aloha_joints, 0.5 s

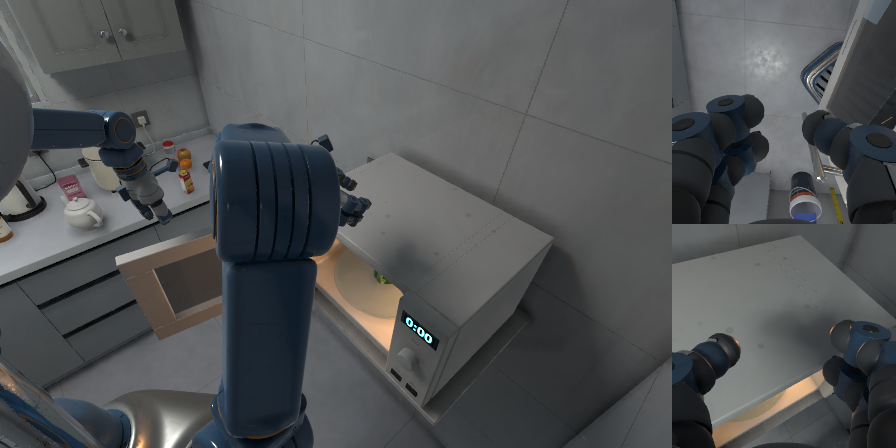R joints -53 14 -32 115 -74 89 -149, 418 -273 1474, 23 -87 -44, -97 -25 0, 58, tips 0 -41 116, 15 39 118, -15 40 118. L joints -23 22 -21 97 -10 58 61, 491 175 1342, 10 -8 -99, -60 -80 0, 23, tips 0 24 116, 15 -22 117, -15 -22 117. Torso joints 431. Camera -121 -284 1866, 76 5 -65, 8 -100 1
[-0.403, 0.385, -0.371, 1.686, -0.168, 1.016, 1.060, 0.20, 0.000, 0.024, 0.116, 0.015, -0.022, 0.117, -0.015, -0.022, 0.117, -0.918, 0.237, -0.551, 2.005, -1.287, 1.546, -2.598, 0.51, 0.000, -0.041, 0.116, 0.015, 0.039, 0.118, -0.015, 0.040, 0.118, 0.431]

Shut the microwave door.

[-0.446, 0.326, -0.346, 2.016, -0.209, 0.746, 1.064, 0.21, 0.000, 0.024, 0.116, 0.015, -0.022, 0.117, -0.015, -0.022, 0.117, -0.903, 0.219, -0.565, 1.963, -1.292, 1.574, -2.637, 0.52, 0.000, -0.042, 0.116, 0.015, 0.040, 0.118, -0.015, 0.041, 0.118, 0.431]
